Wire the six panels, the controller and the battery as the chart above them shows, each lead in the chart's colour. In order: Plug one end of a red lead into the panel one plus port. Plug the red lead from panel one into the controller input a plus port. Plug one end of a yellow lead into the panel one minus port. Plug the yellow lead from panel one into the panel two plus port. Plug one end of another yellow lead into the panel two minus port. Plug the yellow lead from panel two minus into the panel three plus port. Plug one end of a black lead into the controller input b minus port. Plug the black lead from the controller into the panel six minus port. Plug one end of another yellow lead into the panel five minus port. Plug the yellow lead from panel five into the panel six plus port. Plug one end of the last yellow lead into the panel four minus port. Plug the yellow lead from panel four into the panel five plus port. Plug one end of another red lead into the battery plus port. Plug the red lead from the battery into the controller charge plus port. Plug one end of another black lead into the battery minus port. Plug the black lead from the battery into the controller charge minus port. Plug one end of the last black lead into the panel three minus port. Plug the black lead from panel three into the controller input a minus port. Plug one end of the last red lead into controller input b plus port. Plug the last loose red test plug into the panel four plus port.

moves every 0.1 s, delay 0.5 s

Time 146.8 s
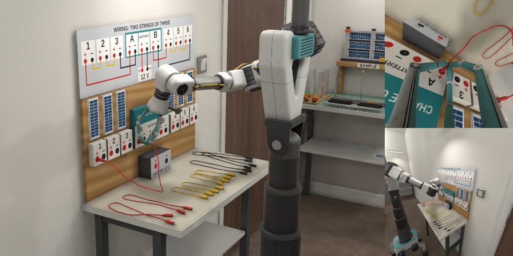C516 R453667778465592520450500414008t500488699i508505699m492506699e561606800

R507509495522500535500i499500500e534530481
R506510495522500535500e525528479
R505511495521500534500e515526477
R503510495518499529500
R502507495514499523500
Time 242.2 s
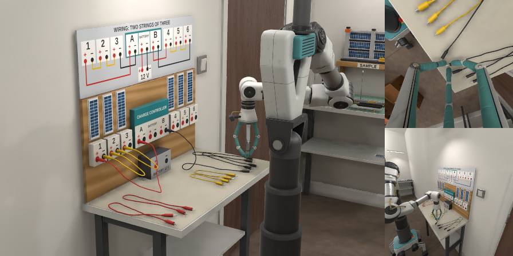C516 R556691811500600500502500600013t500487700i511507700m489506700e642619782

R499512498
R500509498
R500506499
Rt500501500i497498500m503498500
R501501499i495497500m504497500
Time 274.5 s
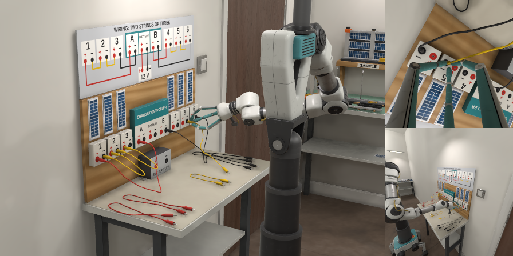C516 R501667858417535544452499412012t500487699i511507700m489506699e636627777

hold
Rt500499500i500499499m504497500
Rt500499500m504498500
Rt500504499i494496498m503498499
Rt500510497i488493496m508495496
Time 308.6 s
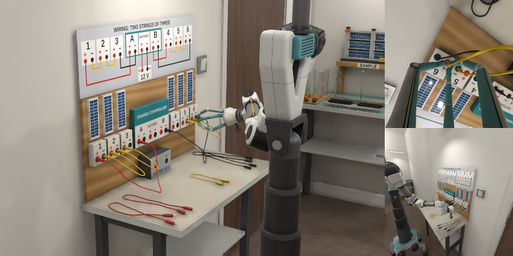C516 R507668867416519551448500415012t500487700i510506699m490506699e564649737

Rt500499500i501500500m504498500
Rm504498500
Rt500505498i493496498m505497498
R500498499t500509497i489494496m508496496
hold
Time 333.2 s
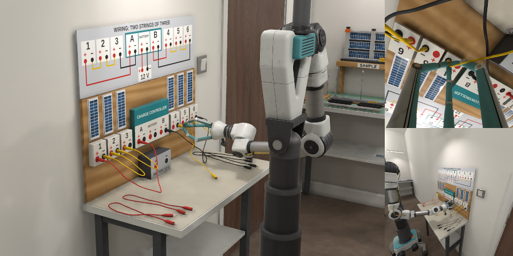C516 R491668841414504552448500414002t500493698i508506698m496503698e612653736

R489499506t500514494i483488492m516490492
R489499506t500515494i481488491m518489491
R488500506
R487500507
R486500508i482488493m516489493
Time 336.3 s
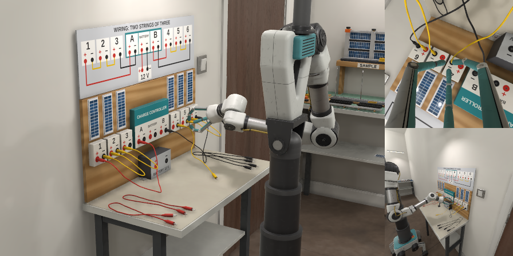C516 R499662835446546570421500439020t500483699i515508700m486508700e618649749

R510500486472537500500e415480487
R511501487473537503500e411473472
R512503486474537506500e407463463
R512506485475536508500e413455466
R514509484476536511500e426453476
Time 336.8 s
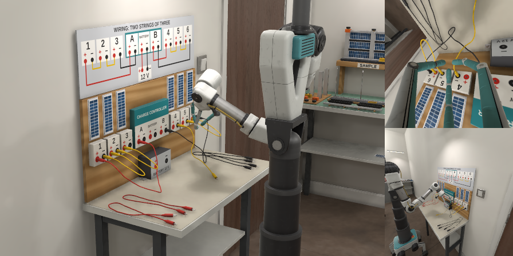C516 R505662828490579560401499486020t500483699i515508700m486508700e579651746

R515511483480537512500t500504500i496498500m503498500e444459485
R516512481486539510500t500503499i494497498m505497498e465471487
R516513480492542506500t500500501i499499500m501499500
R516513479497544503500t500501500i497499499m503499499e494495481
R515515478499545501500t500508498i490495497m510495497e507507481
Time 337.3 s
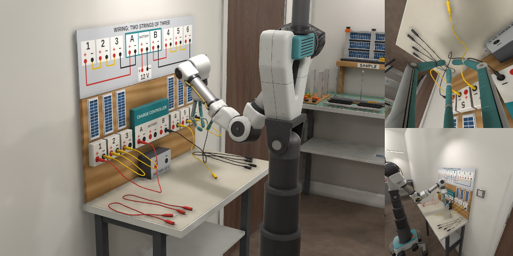C516 R511664820509597523408499540020t500483699i515508700m486508700e542639735

R514516478500545500500t500501500i499500500m501500500e517516482
R513516479500545500500t500506498i493496498m507496498e523520484
R512517479500545500500t500496501i506503502m495503502e525521485
R512517480500545500500t500498501e525519486
R511519481500545500500e524518486
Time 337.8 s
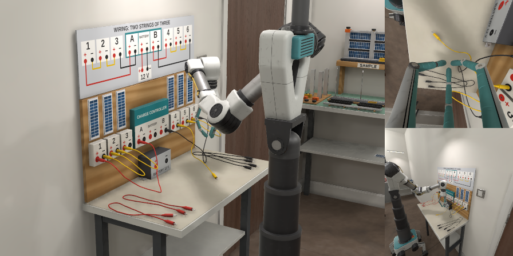C516 R517670811500600500447500585014t500485700i511506699m489506699e526628726

R510519483500545500500e523516487
R509519484500546500500e523514488
R507519486500544500500e521512489
R506517489500539500500e517509491
R504516492500532500500e513507493
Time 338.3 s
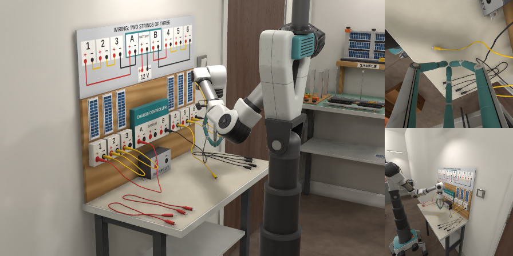C516 R522677803500600500511500599009t500488699i509505699m491505699e535635718

R503514494500522500500e510505496
R502511496500514500500e507504497
hold
hold
hold
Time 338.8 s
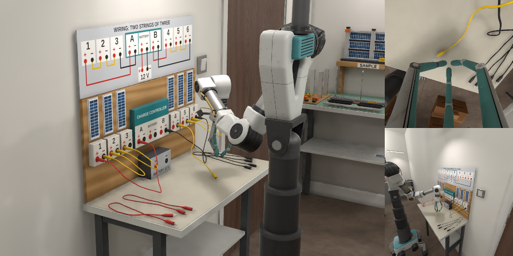C516 R526686797500600500569500572012t500487699i511506699m489506699e545641712

R500499498
hold
hold
hold
R495506498500505501500e502501500
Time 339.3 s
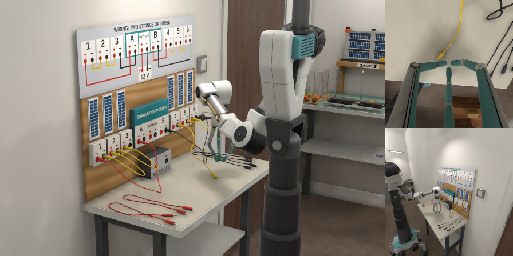C516 R527690795500600500583500556012t500487699i511506699m489506699e547642711

R490514497500509501500e503502499
R487520497500513500500e504502498
R486522497501513500500e505503499
R488522497501512500500e510505501
R491521497501509500500e514507503
R495517498e515508505
R498512498e514508505
R500509499500501501500e513507505
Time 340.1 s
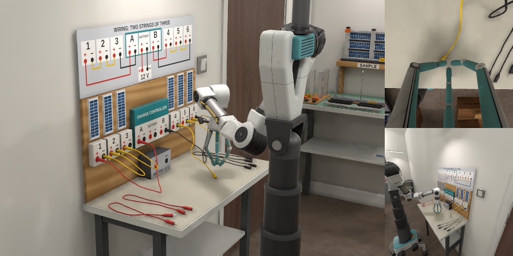C516 R523695795500600500588500547012t500487699i511506699m489506699e548643710

R500508498e512506506
R500508499e513506506
R501508499e512506506
R500505499e508504504
Ri498499500m501498500e505502503
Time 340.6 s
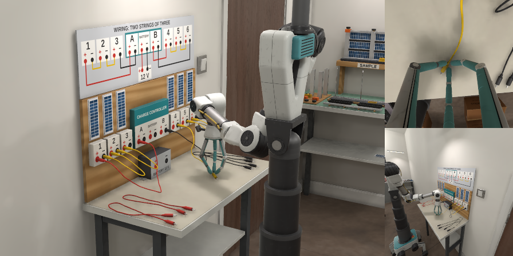C516 R520703794500600500593500538012t500487699i511506699m489506699e553645711

R500500498i496498500m503497500
R500499498e506503504
Ri496498500e506503504
Ri496498500m504496500
hold
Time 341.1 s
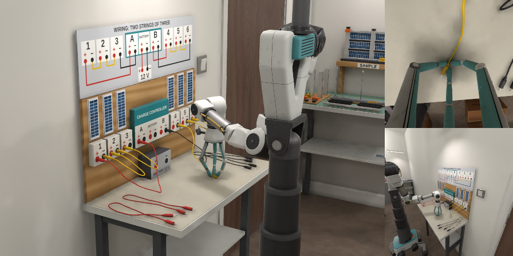C516 R520707794500600500593500538013t500487699i511506699m490508699e558648713

Ri496498500m504496500
Ri497498500m505495500
Ri500499500
R500500500m505495499
Rt500505498i494497497m506495497
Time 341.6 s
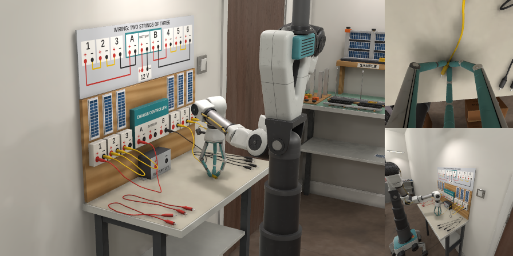C516 R520706794500600500593500537008t500486700i506503699m491507700e560649713

Rt500509497i489494496m510492495
Rt500510496i488494495m511492494e505502504
R500499499t500509497i490494496m511492495
hold
Rt500507498i492495496m509493496
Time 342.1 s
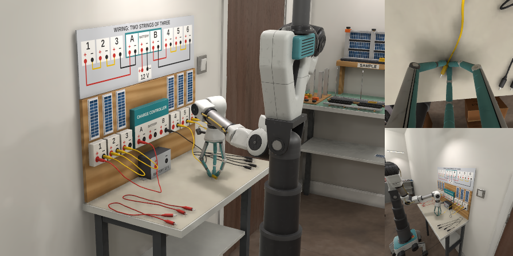C516 R521706794500600500593500537006t500485700i505502700m493506701e560649714

Rt500506498i493496497m507494497
hold
hold
R500497499e505502505
R500496499e508504507
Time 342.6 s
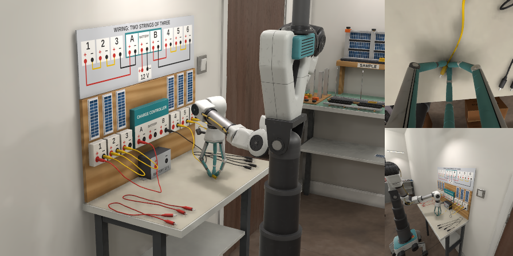C516 R520706794500600500593500537003t500487699i503502699m494505700e561649714

R501493499e509504509
R501490499e507503508
R500485499e503501507
R500481499e499500506
R501476502500499500500
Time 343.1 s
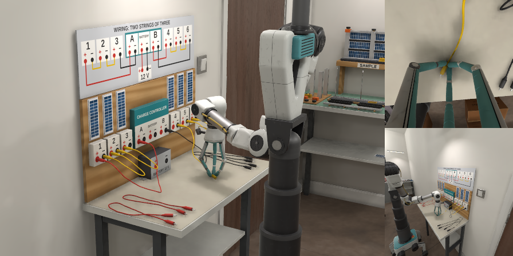C516 R520706794500600500593500537003t500487699i503502699m494505700e562649714

R503471505500496500500
R504467509500487500500e488497515
R503464513500477500500e466487508
R502462516499468499500e443475502
R500462516499462499500e433467500
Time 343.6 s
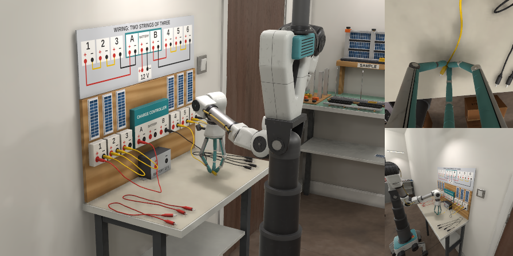C516 R520701794500600500593500538003t500487699i502502699m494505700e564650717

R499464516499458498500t500507498i492495497m509494496e439466506
R498467517499457498500t500508498i491495496m510493496e450468511
R498470518500456498500t500509497i490494495m511492495e460471516
R497472518500456498500t500508498i492495496m509493496e468475518
R496475518500456498500t500506498i493496497m507494496e475479518
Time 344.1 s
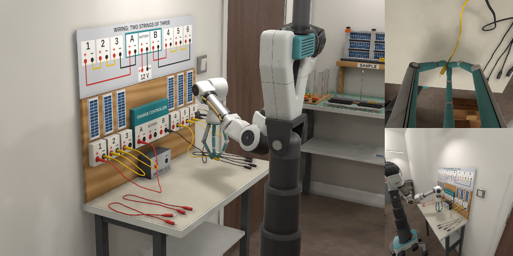C516 R521685801499600500575501566003t500487699i502502699m494505700e548644720

R495477518500456498500e480482519
R495479518500456498500e484484519
R494480518501456498500m508495497e488487519
R494481518501456498500e491489519
R494483518501457499500e494491519
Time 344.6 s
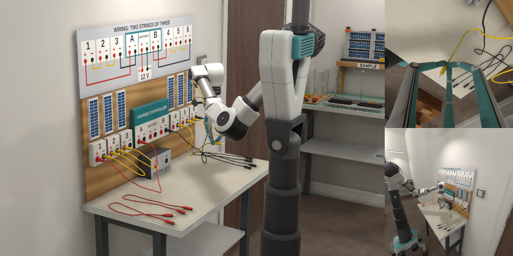C516 R520674808502600499526501596003t500487699i502501699m494505700e533633724

R494485518501457499500e496493519
R493486518501456499500e498495519
R493488518502456499500e500497519
R492488518502456499500e501497519
R492490517502456499500e503498519
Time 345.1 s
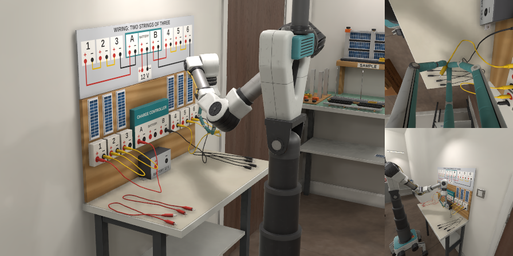C516 R518666816504600501462500593003t500487699i502502699m493505700e526627731

R492491517502456499500e503498519
R492493517502456500500e503498518
R492493518502457500500e505499520
R491495518501457500500
R491497518502457500500
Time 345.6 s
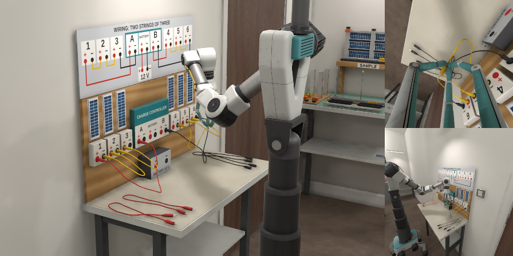C516 R515660825504600506414500551003t500487699i502502699m493505700e525625738

R490499518502456501500
R489502518502456501500e511501523
R488504519501456501500e510499524
R487507519501457501500e510498525
R486511518501462501500
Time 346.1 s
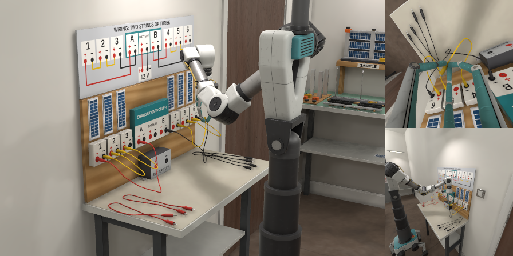C516 R510658834499600509402501482003t500487699i502502699m493505700e528625748

R486514516501469502500
R486516513501480502500
R488516509
R492511505
R496505501
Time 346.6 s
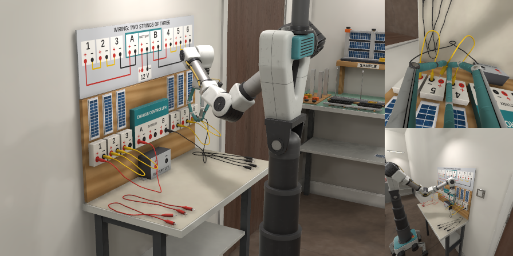C516 R505660842493599508428500431003t500487699i502502699m493505700e532625756

hold
hold
hold
R499500499500499500500
R498502500501498500500
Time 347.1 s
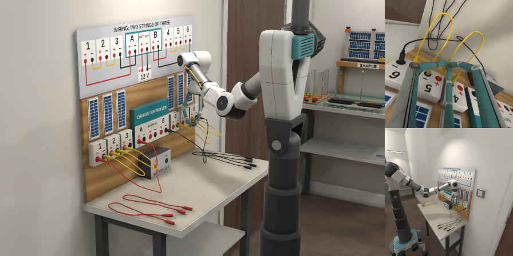C516 R500667847490599506446500416003t500487699i502502699m493505700e535625761

R496502501
R496500502
R496498502500500500500
R496498502
R496498501
R497499500
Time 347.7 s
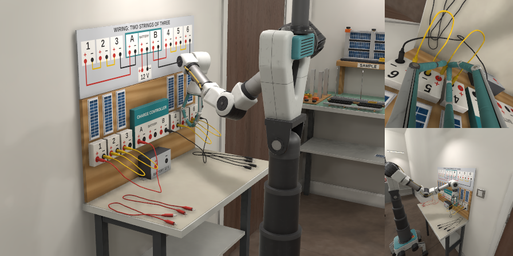C516 R499668848490599507447500415003t500487699i502502699m493505700e535625761

R498498500
hold
hold
Rt500508498i492495496m509493496
Ri490494496m510493496
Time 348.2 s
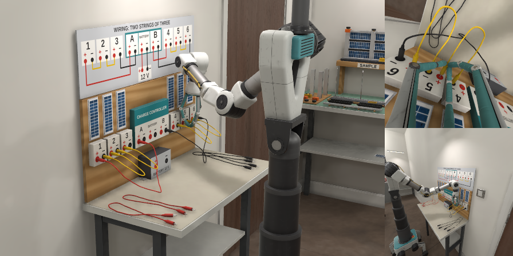C516 R497668849490599506447500415003t500487699i502502699m494505700e535624763

Rt500509497m510492495
R499498498502500502500t500514495i484491492m516489492
R499496498504500506500t500518493i479488489m521486489
R499495498506500510500t500518493i478488489m522486489
R499493500507499511500
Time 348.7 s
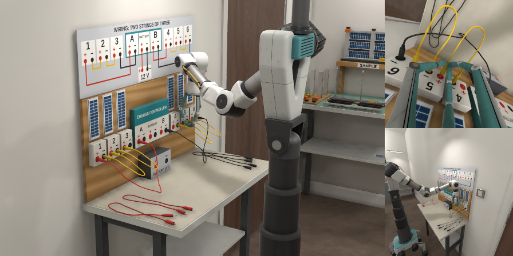C516 R497668849490599507447500415003t500487699i503501699m494505699e534624763

R498494500507499510500t500517494i479488489m520487490
R496496501505499507500t500510497i485492493m514490493
R497498500503500505500t500511496i483492492m515490492
R499498498t500513496i481491491m516489492
R501498497501500502500t500512496i484493492m514490493
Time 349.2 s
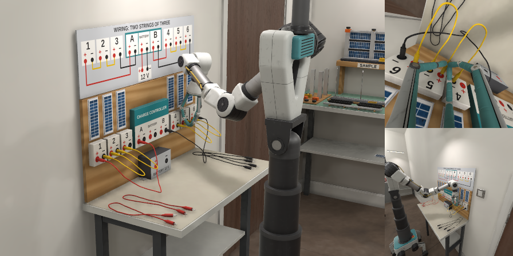C516 R496667849483598511447500415001t500488698i503501699m496504699e535626760

R501499496502500503500t500506498i493498496m504495497
R502499496504500506500t500500501i504504500m495500501e503506489
R503500495507499511500t500498502i507506501m492502502e506512481
R505502495511499518500m494502501
R506504495515499525500
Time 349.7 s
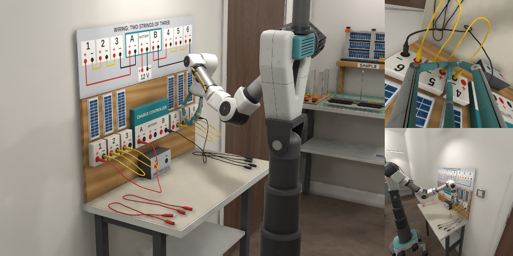C516 R496666850475595516447500415000t500489698i503500699m498504698e537629756

R508506495519500530500i502501500
R508507496521500533500e538533449
R508508497522500534500e557536453
R507509497522500534500e570535460
R506509497521499534500e579530468
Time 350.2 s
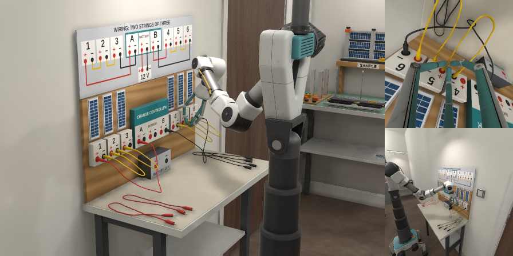C516 R496667849461589524447500415010t500488700i509505700m490506700e539634749

R505509498520499534500e580523479
R504508498518500532500t500499500e578517493
R505508498515500527500e564510502
R505506499511501519500e543505507
R502503500507501511500t500501500
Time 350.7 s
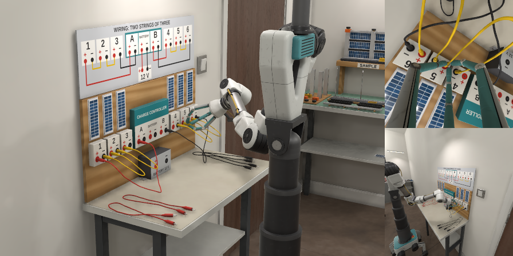C516 R496668850426550546448501415012t500488700i511506700m490506699e558648729

R499500500503500505500t500505500i496498500m504498500
Rm504497500
Rt500506500i495497500m504497500
Rt500503499i497498499m503498499
Rt500509497i489494496m510494496
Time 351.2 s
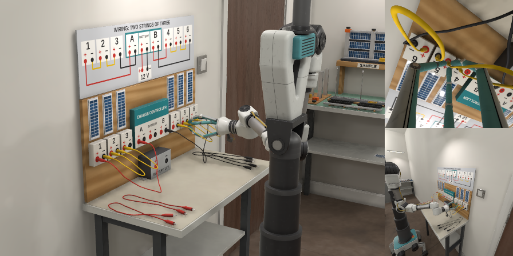C516 R497668850415507552448500415012t500487700i511506700m490506699e586655724

hold
hold
R499497499
R498497500i490494496
R497497501
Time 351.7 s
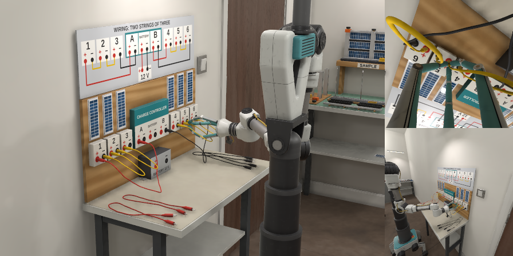C516 R497668850415504552448500415005t500491700i509505700m492505700e588655725

R496497502
R494498503
R491498504
R490498504
R489498504
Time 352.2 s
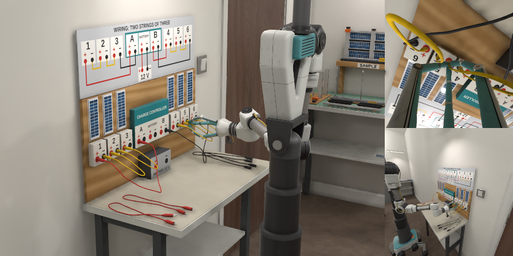C516 R497668850415504552448500415003t500493699i508505700m494504699e588655725

R490498504
R488498505
R486498506
R485498506
hold
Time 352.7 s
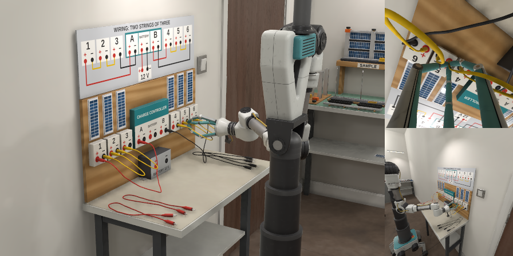C516 R496668851415504552448500415003t500493699i508505699m494504699e587655726

hold
R493499502
R499499499
R501500498
R503499497t500505498i493496497m506496498e501500497
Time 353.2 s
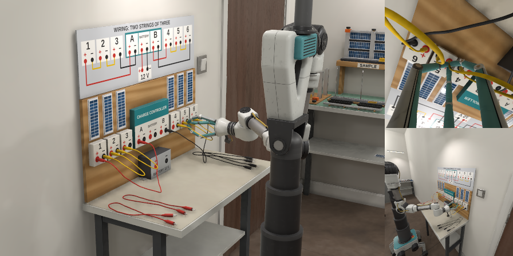C516 R496668852415504552448500415003t500494699i508505699m494504698e587655727

R503499496t500502499i498499499m502499499
R504499496t500500499i501500500m500501500
R506498494t500499500i501501500m499501500
R508496493500500499500t500498500i502501500m499501500
R509491492496498494500t500498500i503502499m498501499
R509485490493495487500t500494500i505503500m495503500
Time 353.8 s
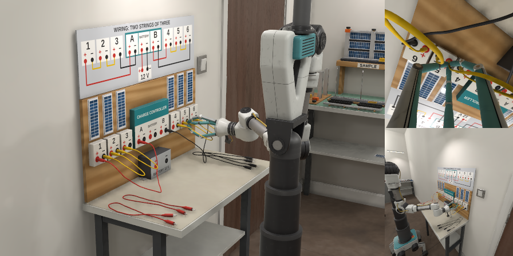C516 R496668851415504552448500415003t500493699i508505699m493504699e588655726

R511479485489488479500t500494500m495503500e511500517
R512478480488481473500m496502501e519498538
R512479474488476469500e527495555
R509483469489474467500t500499500e530490566
R506487462492472467500e527486568
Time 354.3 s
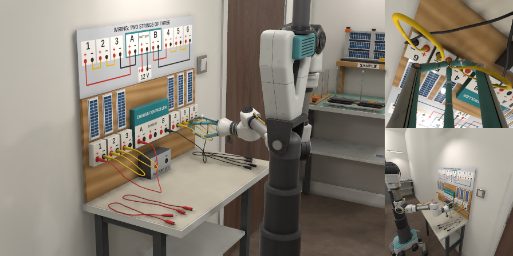C516 R498668849414506551449500414008t500490699i510506699m492505699e589655724

R502489457495471468500m499500500e519482567
R499492452498470469500e511480563
R497494449500469469500e506478560
R495496446503469470500e511471563
R494498443506469471500e516462568
